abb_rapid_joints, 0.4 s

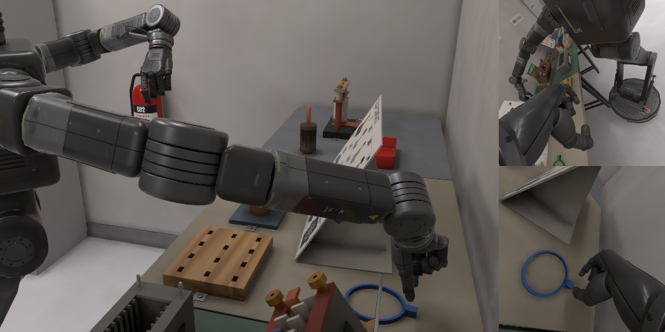R joints 85 61 -105 47 135 -47 -70, 558 -542 957, 9 -11 -99, 81 58 1, 14, tips 15 27 124, 15 67 126, 6 44 74, -9 40 66, -21 39 60. L joints 92 55 -76 108 129 -88 -63, 338 170 1152, 0 0 -100, 51 86 0, 30, tips 16 -16 107, 16 -78 108, 6 -43 74, -10 -40 66, -21 -39 59. Torso joints 377. Base. Camera 18 -1015 1430, 42 84 -36, 89 -45 -1
T_ROB_R: MoveAbsJ [84.5,60.6,-105.4,47.2,134.9,-47.1,-70.3], vmax, fine, tool0;
T_ROB_R: g_MoveTo 13.6;
T_ROB_R: Set_thumb [14.8,26.7,124.4];
T_ROB_R: Set_index [14.9,67.1,125.7];
T_ROB_R: Set_middle [5.8,43.7,74.0];
T_ROB_R: Set_ring [-9.5,40.2,65.7];
T_ROB_R: Set_little [-21.4,39.3,59.6];
T_ROB_L: MoveAbsJ [91.7,54.5,-75.5,107.9,129.4,-88.3,-62.7], vmax, fine, tool0;
T_ROB_L: g_MoveTo 29.5;
T_ROB_L: Set_thumb [16.2,-16.3,106.9];
T_ROB_L: Set_index [16.5,-78.1,107.8];
T_ROB_L: Set_middle [6.1,-43.5,74.0];
T_ROB_L: Set_ring [-9.7,-40.3,66.1];
T_ROB_L: Set_little [-21.4,-38.9,59.4];
Set_torso [376.8];
Set_base [0.0,0.0,0.0];

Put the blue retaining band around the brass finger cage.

T_ROB_R: MoveAbsJ [81.6,59.3,-104.0,44.8,136.2,-46.8,-72.3], vmax, fine, tool0;
T_ROB_R: g_MoveTo 14.0;
T_ROB_R: Set_thumb [14.9,26.3,124.3];
T_ROB_R: Set_index [14.5,67.1,125.7];
T_ROB_R: Set_middle [5.7,43.7,74.1];
T_ROB_R: Set_ring [-9.5,39.4,65.7];
T_ROB_R: Set_little [-21.3,39.2,59.6];
T_ROB_L: g_MoveTo 29.7;
T_ROB_L: Set_thumb [16.2,-16.1,106.9];
T_ROB_L: Set_index [16.5,-78.2,107.8];
T_ROB_L: Set_middle [6.1,-43.4,73.2];
T_ROB_L: Set_ring [-9.7,-40.3,66.2];
T_ROB_L: Set_little [-21.5,-38.9,59.8];
Set_base [0.1,0.1,0.0];
